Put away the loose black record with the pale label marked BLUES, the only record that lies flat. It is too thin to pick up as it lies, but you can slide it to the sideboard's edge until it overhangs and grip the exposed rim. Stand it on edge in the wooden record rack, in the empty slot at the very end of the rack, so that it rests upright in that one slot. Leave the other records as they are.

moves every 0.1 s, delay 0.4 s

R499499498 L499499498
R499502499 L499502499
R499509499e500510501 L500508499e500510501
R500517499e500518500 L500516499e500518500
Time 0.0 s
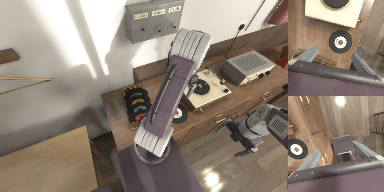C554 R596661298500600500541500409110e570561249 L556658376500600500541500409110e529555329

R500523498e500523500 L500523498e500523500
R500525498e501523501 L500525498e501523501
R499524498e500523501 L499523498e501522501
R499521499e500521500 L499520499e500521500
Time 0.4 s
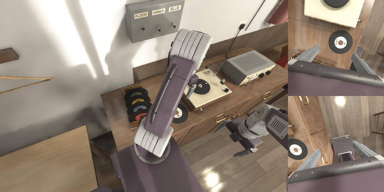C554 R596661298500600500541500409110e570560250 L556659376500600500541500409110e529554330

R499517499e499520499 L499517499e499520499
R499511499e499517498 L499511498e499517498
hold
R500499498
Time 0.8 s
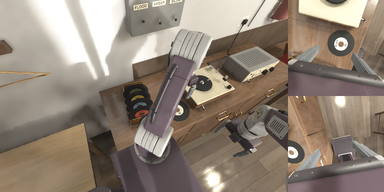C554 R596663298500600500541500409110e570560250 L556660376500600500541500409110e529555330

R500499498
hold
hold
R508496493 L501510495500501500479
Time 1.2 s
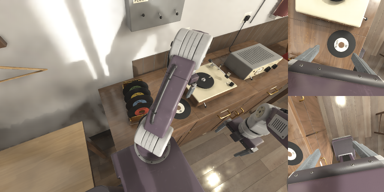C554 R596660298500600500541500409110e570561249 L556658376500600500541500409110e529555329

R518493486 L501522489500503500460
R527489479 L502534483501504500460
R532487475 L502541480501505500460
R534486473 L502545482500504500473
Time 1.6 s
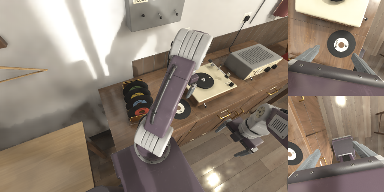C554 R597661298500600500541500409110e570561250 L556658376500600500541500409110e529555329

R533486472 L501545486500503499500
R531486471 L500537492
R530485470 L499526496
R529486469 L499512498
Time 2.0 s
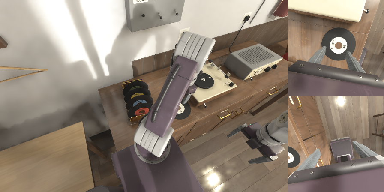C554 R609656290499600500541500409110e574559245 L557674369499600500535500406054e533559332

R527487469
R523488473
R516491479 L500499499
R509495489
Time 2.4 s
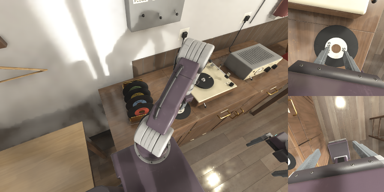C554 R622650278499600500541500409110e579557238 L557689367500600500533500406050e537566337

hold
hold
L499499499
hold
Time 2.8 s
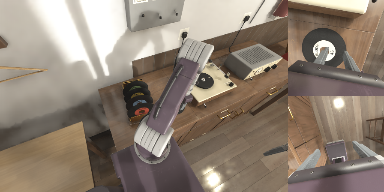C554 R631646269500600500541500409110e582556233 L557689367500600500534500406050e537567338

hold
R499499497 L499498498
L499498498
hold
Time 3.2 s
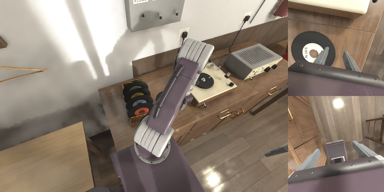C554 R631646268500600500541500409110e583556232 L557689367500600500534500406050e538567338

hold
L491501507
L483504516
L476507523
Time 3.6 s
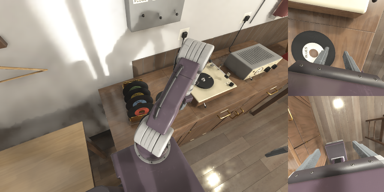C554 R631646268500600500541500409110e583556232 L557689367500600500534500406050e537567338

L472508525
L472508526
L475508524
L483511515501501501500
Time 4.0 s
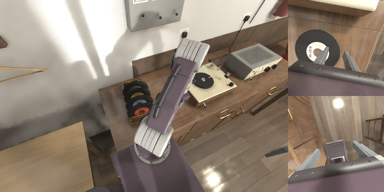C554 R631646268500600500541500409110e582556232 L552690371500600500533500406050e535568340

L492512506
L498508501
hold
hold
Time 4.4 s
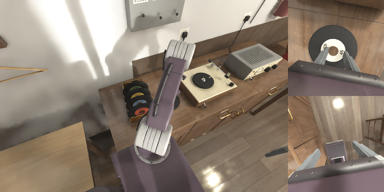C554 R631646268500600500541500409110e583556232 L542694382501600499533499406050e529573347

hold
R499499499 L505501492
L510502484
L514502477
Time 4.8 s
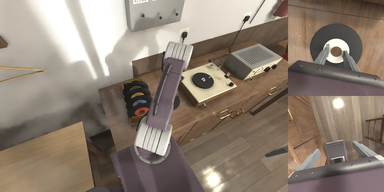C554 R631646268500600500541500409110e583556233 L540697383500600500533500405050e528576349

L517502473
L518502472
L518502472
L518502471
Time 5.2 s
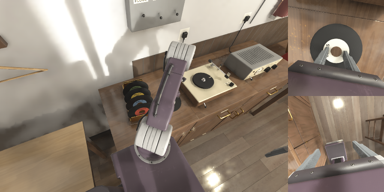C554 R631646268500600500541500409110e583556232 L543697379500600500533500406050e530575348

L518502471
L518502472
L518502472
L518502472
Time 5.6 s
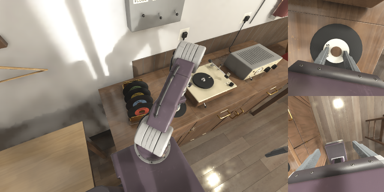C554 R631646268500600500541500409110e583556233 L551697369500600500533500406050e536572344

L518502472
L518502472
L517502473
L514502477
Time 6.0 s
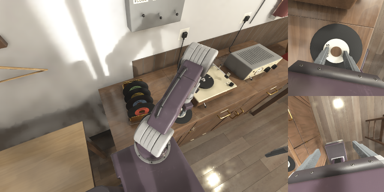C554 R631646268500600500541500409110e583556233 L558697358500600500533500406050e542570338

L510502482
L505502490
hold
hold
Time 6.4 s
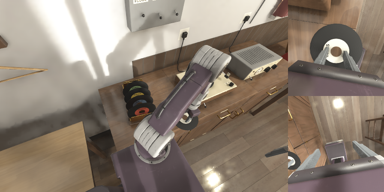C554 R631646268500600500541500409110e583556233 L566697348500600500533500405050e548569332

L500493497502500500500
L500485495504500501500
L501482493507500502500
L501484492509500503497
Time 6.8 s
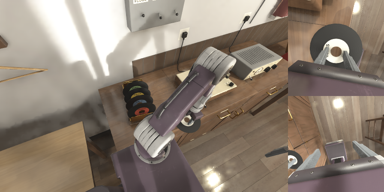C554 R631646268500600500541500409110e583556233 L568697344500600500533500406050e550569329

L502485490510500504500
L503485489511499505500
L503485489514499505500
L503486487516500505500
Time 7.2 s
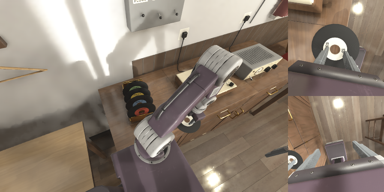C554 R631646268500600500541500409110e582556232 L568691342498600507533508406050e550565324

L505489486517500506500
L505492485518499506497
L505495484518499506500
L505497484518500506500
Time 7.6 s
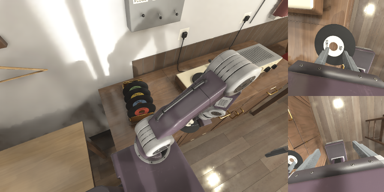C554 R631646268500600500541500409110e582556232 L570685338491596525532527409047e553561313

L504500484517500506500
L504502483517500506497
L505503483517500506500
L505503483518500506500
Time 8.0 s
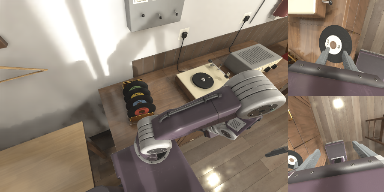C554 R631646268500600500541500409110e582556233 L572682332483585549528552419044e560563298

L504504485518500506500
L504506486517500506497
L504507488517500506500
L503508489517501506500
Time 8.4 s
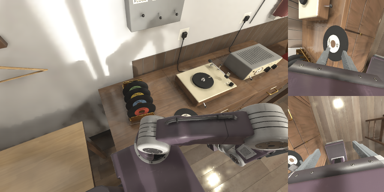C554 R631646268500600500541500409110e582556233 L575683325476568569523573436041e568575283

L501510491517501506500
L501512494517500506496
L500514498518500505500
L499516502518501505500
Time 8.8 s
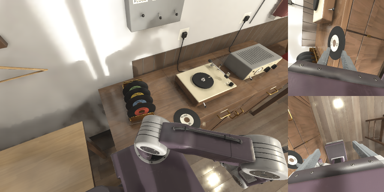C554 R631646268500600500541500409110e582556233 L577685320470545584515589457038e573593271

L496517509517501506500
L493516517515501505500
L490511527510501503500
L488505533504501502500
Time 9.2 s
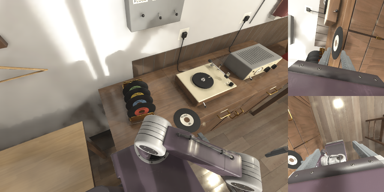C554 R631646268500600500541500409110e582556233 L577691317467520592507598482034e573617265

L489501531
L491500525
L495500514
hold
